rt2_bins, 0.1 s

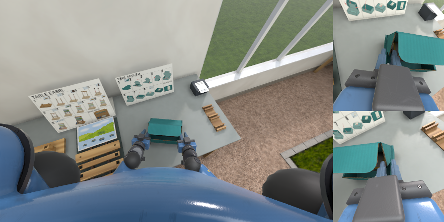R 366 -79 146, 83 14 -55, 13 -99 -5, 18. L 370 146 147, 84 -10 -54, -10 -99 2, 18. Base. Camera 96 4 887, 50 3 -86, 7 -100 0

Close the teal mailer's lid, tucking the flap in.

0 126 120 129 132 139 128 198 126 136 130 128 138 130 198 128 128 128
